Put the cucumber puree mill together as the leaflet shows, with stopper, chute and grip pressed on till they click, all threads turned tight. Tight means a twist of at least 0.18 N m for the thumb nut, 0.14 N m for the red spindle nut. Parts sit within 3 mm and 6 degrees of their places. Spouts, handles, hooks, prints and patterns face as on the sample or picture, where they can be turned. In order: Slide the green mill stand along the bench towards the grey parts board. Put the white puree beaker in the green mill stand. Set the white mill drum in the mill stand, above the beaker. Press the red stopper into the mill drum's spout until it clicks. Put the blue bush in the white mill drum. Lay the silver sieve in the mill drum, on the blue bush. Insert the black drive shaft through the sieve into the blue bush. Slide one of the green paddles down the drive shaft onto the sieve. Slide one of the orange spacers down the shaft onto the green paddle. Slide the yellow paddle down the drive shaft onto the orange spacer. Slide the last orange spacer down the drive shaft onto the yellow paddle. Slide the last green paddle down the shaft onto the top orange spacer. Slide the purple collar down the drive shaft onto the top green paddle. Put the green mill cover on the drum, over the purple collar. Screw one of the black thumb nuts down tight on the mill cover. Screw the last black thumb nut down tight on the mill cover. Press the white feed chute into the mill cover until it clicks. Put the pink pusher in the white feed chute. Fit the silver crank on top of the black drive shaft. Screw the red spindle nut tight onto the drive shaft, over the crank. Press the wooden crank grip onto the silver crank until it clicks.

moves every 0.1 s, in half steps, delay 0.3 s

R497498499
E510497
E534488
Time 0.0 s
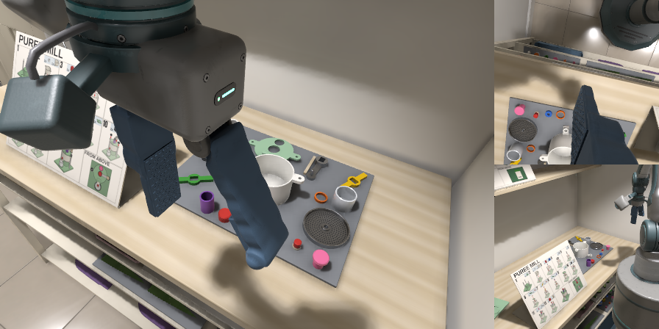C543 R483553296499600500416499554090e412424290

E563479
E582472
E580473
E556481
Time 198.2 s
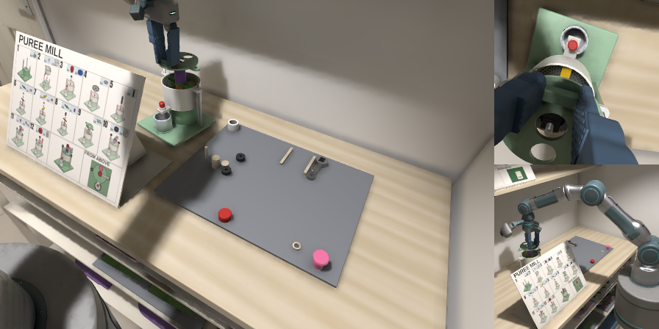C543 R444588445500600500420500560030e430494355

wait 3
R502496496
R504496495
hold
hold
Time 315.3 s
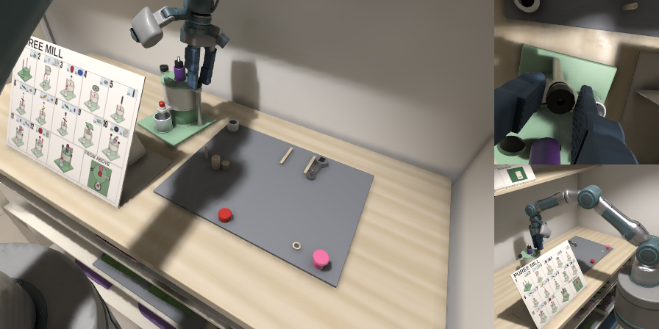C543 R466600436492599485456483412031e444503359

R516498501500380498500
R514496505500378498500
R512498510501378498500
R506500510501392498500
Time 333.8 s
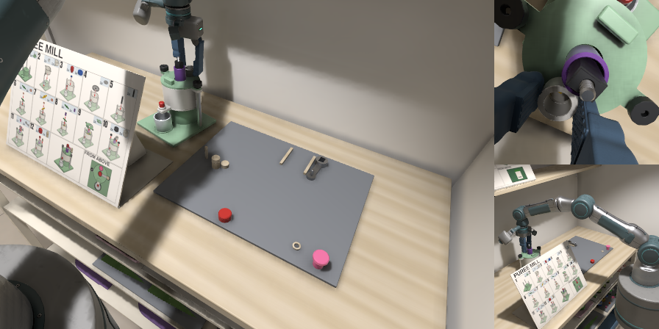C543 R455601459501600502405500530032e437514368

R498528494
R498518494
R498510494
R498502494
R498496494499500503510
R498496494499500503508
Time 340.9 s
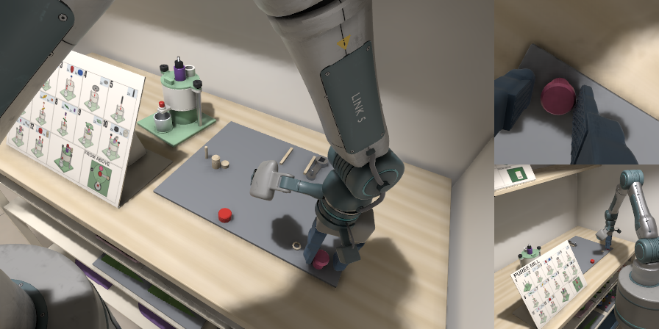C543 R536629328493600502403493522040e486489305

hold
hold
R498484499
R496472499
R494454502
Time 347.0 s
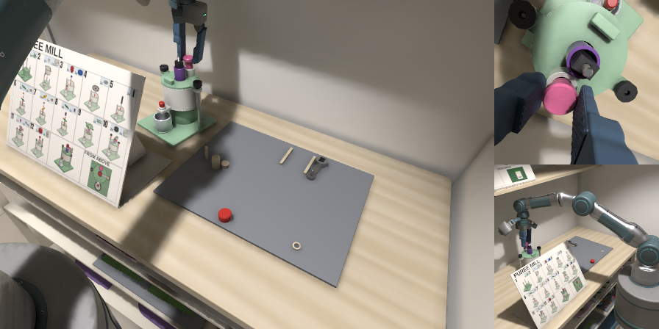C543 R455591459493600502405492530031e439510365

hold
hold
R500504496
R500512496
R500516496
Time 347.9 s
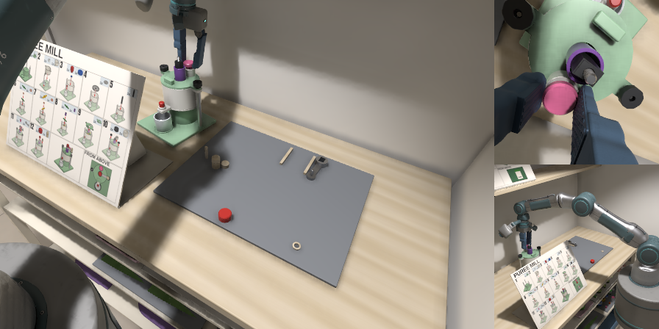C543 R455595459492600502405492531031e439511366

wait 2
R498488496
R498476496
R504458494
R516450485500500500505
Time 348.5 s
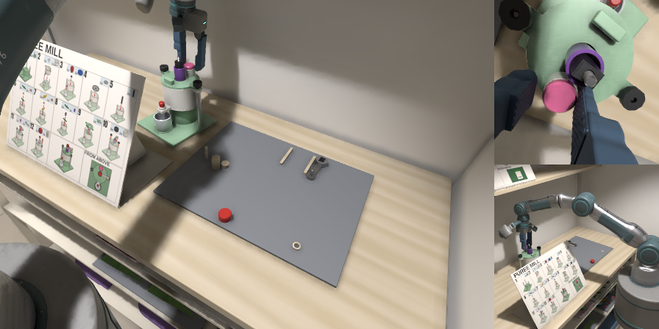C543 R455595459493600502405492531039e439511366

R539468473500502500500
R562494462500506500500
R582516453500508500500
R593522447499506498500
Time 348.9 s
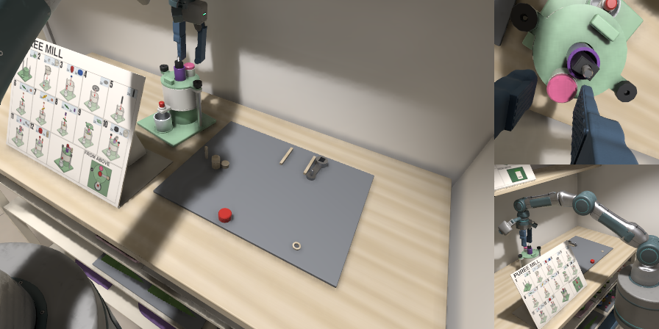C543 R457587457493600503405492531044e440507363

R597526444499506498500
R597526443499508498500
R597526444499508498500
R597526444499508498500
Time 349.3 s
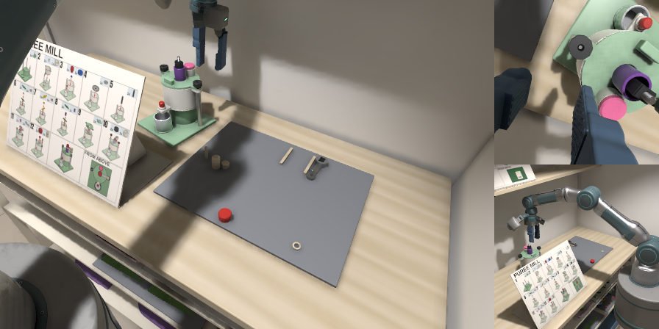C543 R475591448493600502407493535044e449504358

R597528443498508496500
R597528443498508496500
R595526445499508498500
R595526444499508498500
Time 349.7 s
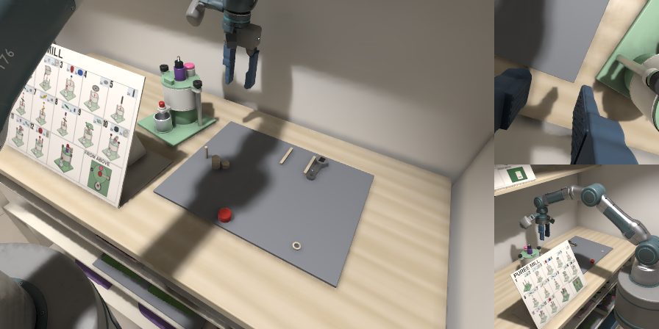C543 R496597436494600502409493541044e459504353

R597528444501508497500
R595528445500508496500
R596526446498508497500
R595526445499508498500
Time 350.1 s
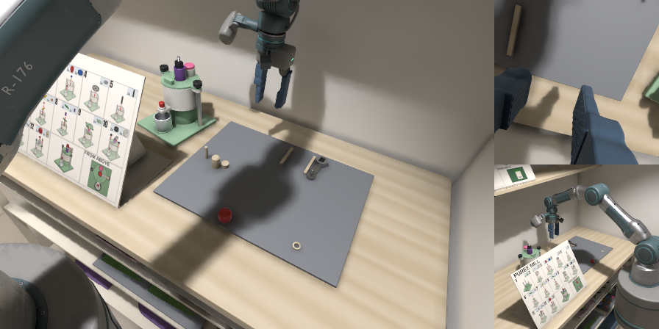C543 R517604425495600502412495546044e469507349

R596528445499508498500
R590532447498508497500
R571548458498506497500
R548560470501504497500
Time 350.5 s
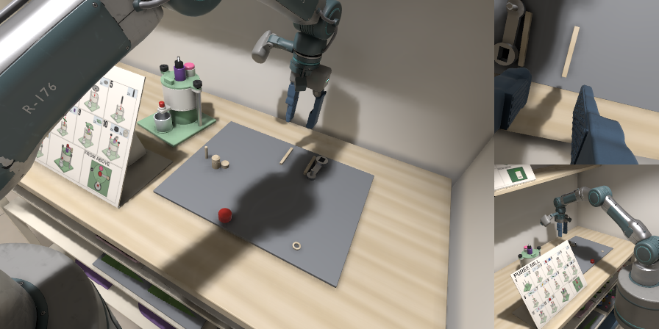C543 R538610414496600502414496552044e481514345

R521552485
R507534495
R497514500
hold
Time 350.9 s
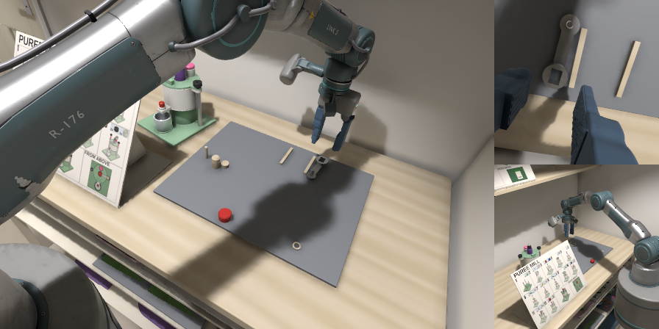C543 R552621406497600502416497555044e488523343

hold
hold
R497498499
R497504499
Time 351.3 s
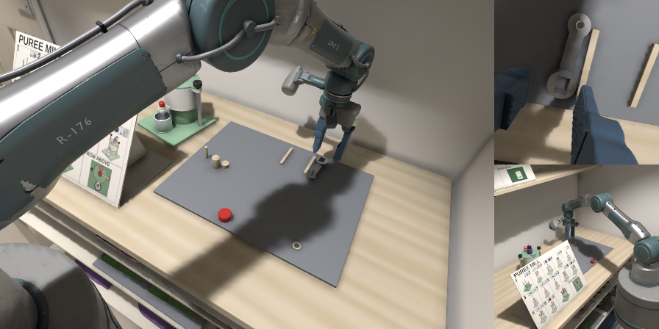C543 R552625406498600502416497555044e488524344

R496512501
R496522501500502500500
R496530501
R499528498500506500500
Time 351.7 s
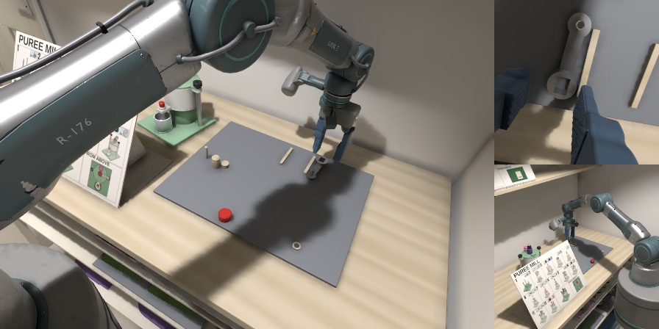C543 R552626406498600502416497555044e489525344

R504516495500514500500
R511506492500522500500
R514500489502528499500
R517498489502530499500
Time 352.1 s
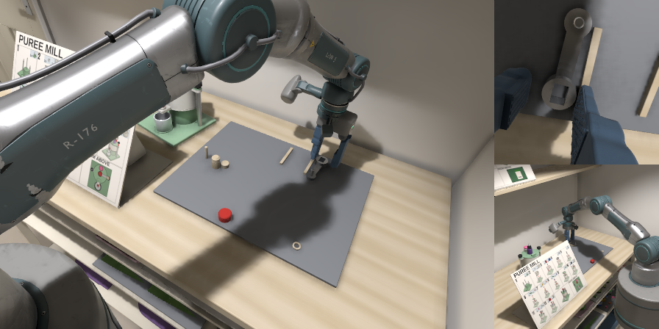C543 R553632406497600501420497559044e490529345

R514496489500532500500
R511496488500530500500
R509498489498524499500
R506498492498516499500
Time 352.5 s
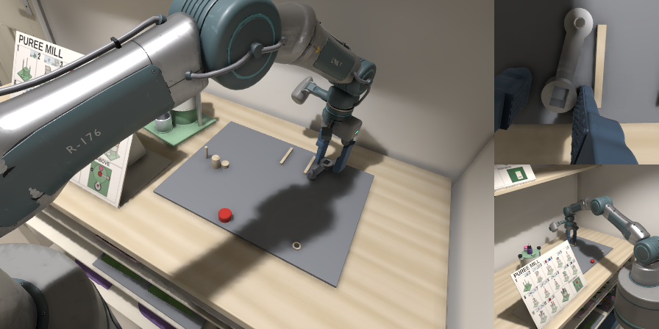C543 R556632404498600502434497575044e491531343

R499498497500508500500
hold
hold
hold
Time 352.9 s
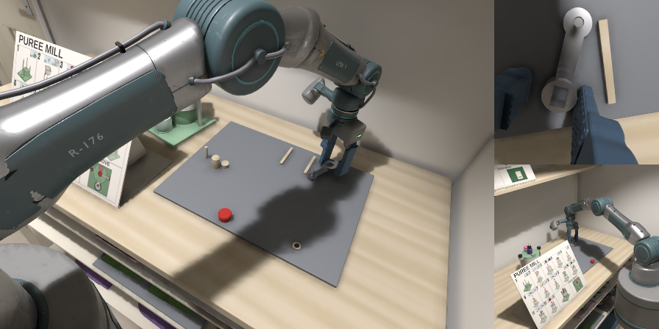C543 R558633402498600502445497583044e492531343

hold
hold
R494496501
R493496500
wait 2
R497502501500496500500
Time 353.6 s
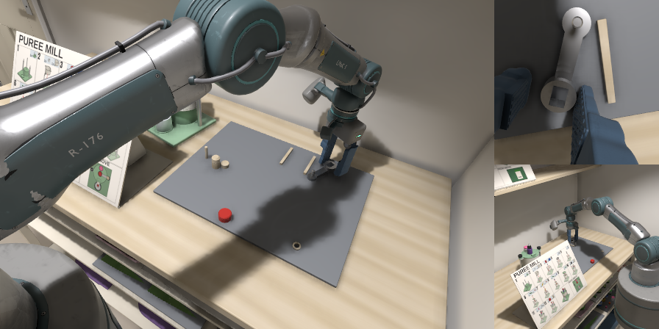C543 R558632403498600502445497583044e492531343

R497508501500494500500
R498512499
R499508497501498498500
R498502496
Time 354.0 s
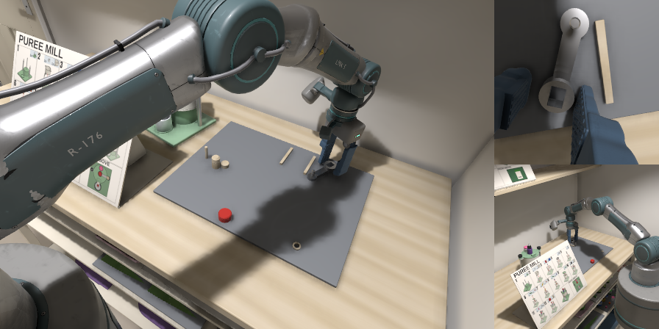C543 R558633403498600502443497582044e492532343

R498498496
hold
R497498498500500500479
hold
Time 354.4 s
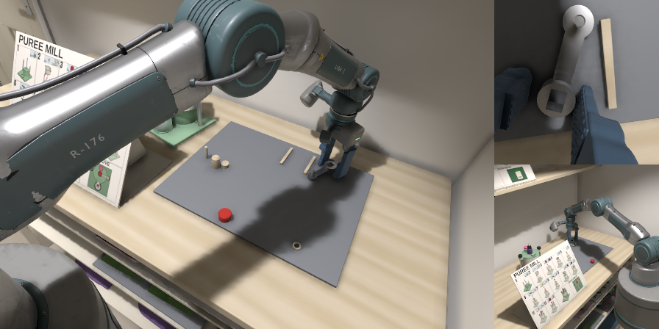C543 R558635403499600502442497582044e492532343

hold
hold
hold
hold
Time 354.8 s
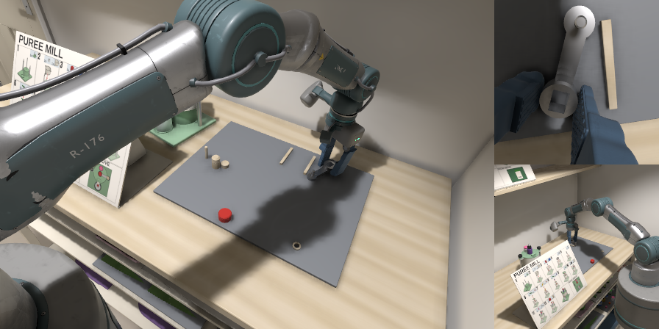C543 R558635402498600503442497582032e492532343

R497488498
R496476499
R492458502498496499500
R479448506498492499500
R457440517500480500500
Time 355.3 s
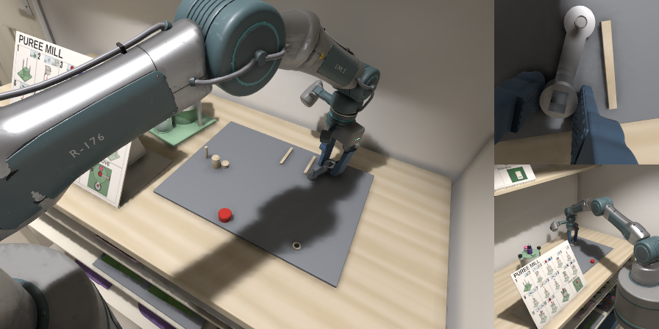C543 R558633402498600503442497582032e492530343

R435436525500470500500
R422432531500464500500
R418430531500462500500
R417430532499460501500
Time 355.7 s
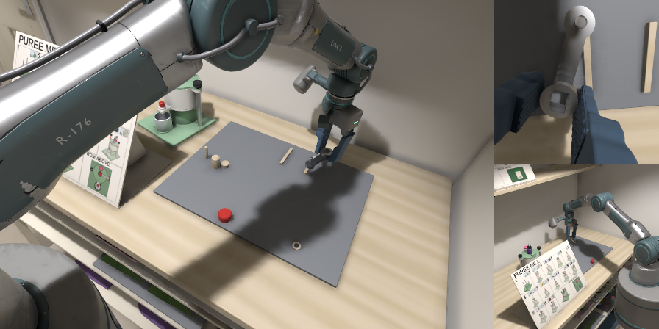C543 R550622406499600502432498573032e486520343

R418430532500460503500
R417432532500462503500
R416432532501462502500
R415434532500460500500
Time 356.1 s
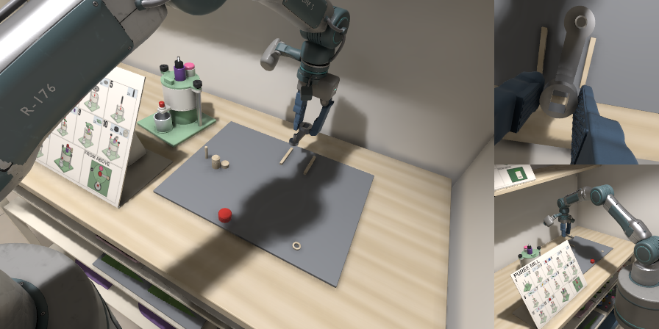C543 R533607413498600502413498550032e476507344

R415438534500458500500
R410446534498456501500
R408452537500456502500
R405460537500454502500
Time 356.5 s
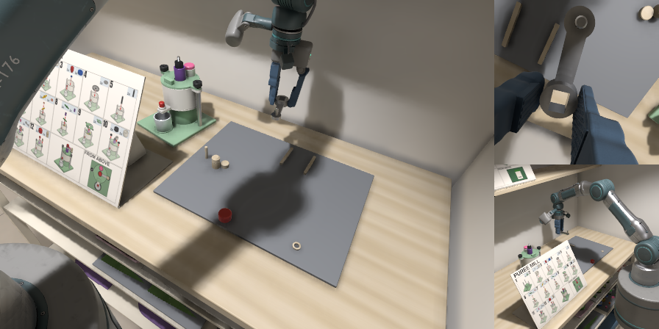C543 R515594420498600501402498522032e465498345

R403466538500452502500
R400474539500452502500
R399480540500452500500
R401488540500452500500
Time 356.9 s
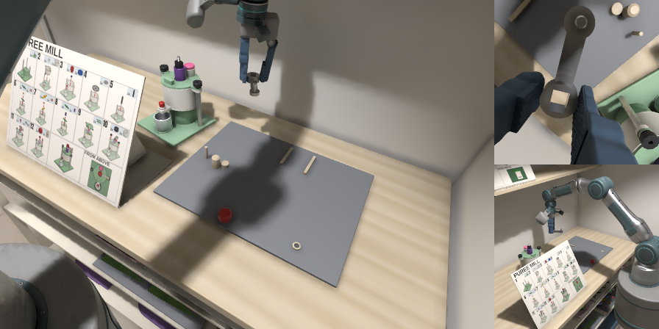C543 R495585429497600500401497487032e454494347

R399492539499452502500
R400496540499450502500
R403498539502450501500
R410498536502456501500
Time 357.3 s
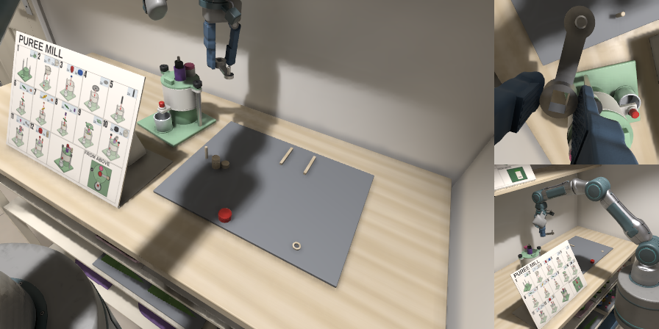C543 R474583438497600499412497453032e445493351

R421496528500462503500
R446500519499474501500
R470502510501486501500
R489502502501494501500
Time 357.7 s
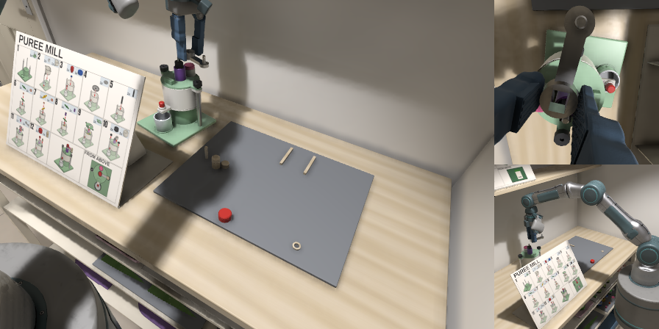C543 R454583446497600498432496427032e436496356

hold
hold
hold
R500496497
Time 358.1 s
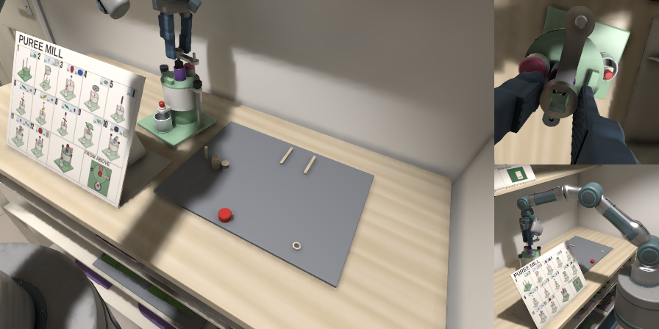C543 R450584447496600498437496422032e434497357

R502496496
R503496495
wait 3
R502498496
R503502497500504500500
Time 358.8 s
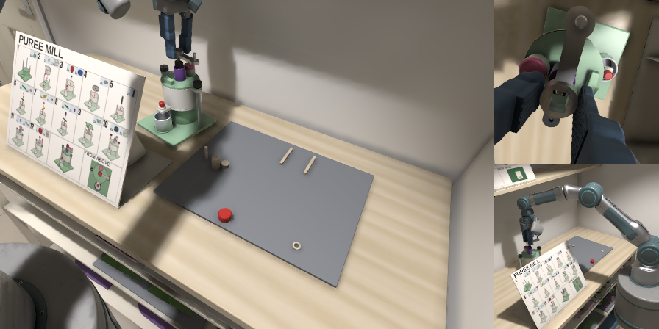C543 R451584447496600498437496422032e434497357

R503504497
R500508497
R500508497
R500508497
R502506496
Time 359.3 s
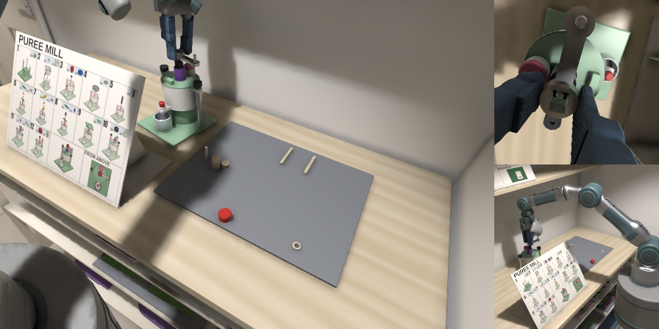C543 R451585447496600498436496423032e435498357

R500506494
R499506496
R500508497
hold
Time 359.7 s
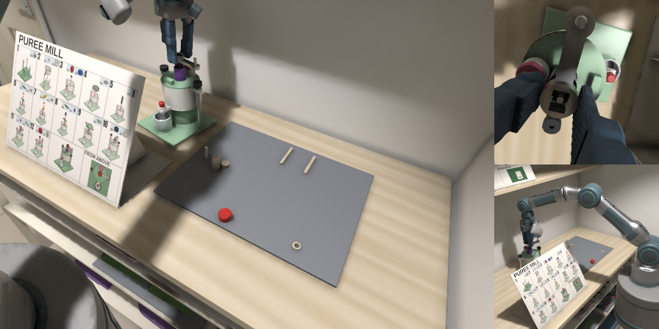C543 R451587447496600498436496423032e435498358

hold
hold
R500502497
R500508497500498500500
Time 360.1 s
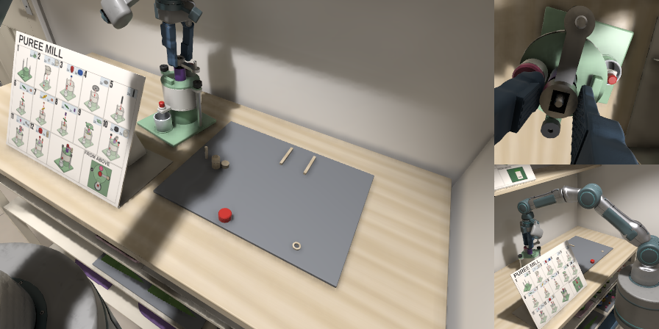C543 R451589447496600498436496423032e435499358

R500510494
R500508494500498500510
R500504494500498500507
R500500497
hold
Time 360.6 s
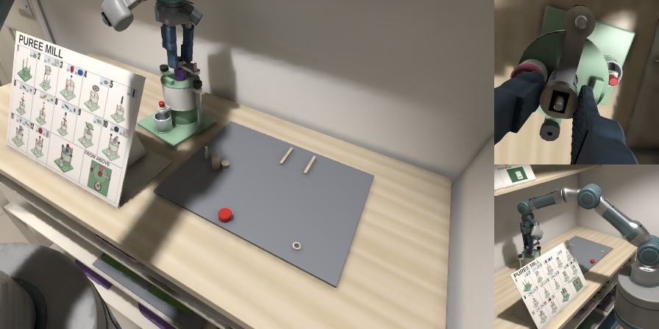C543 R451591447496600497437496423032e435499358

hold
hold
hold
hold
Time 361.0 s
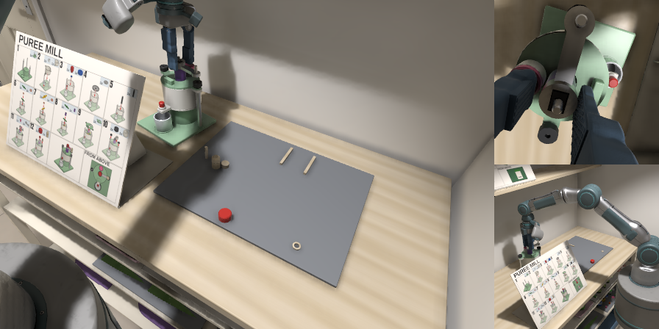C543 R451592447496600497437496422039e435499359

R500488494
R499476493
R499458493
R502450493
R509458479503496500500
R517474456500492500500
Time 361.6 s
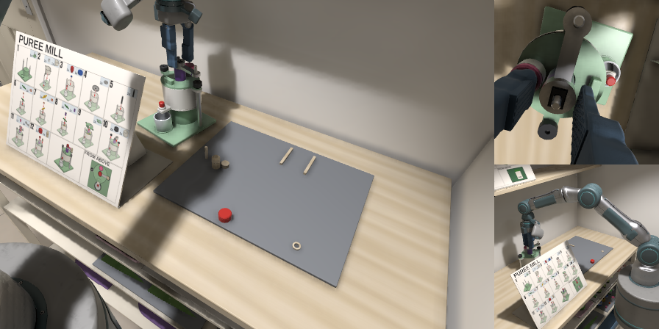C543 R451587447496600497437496422039e435498357

R529484429500488500500
R538490410502484499500
R542492400502482499500
R542490397499482498500
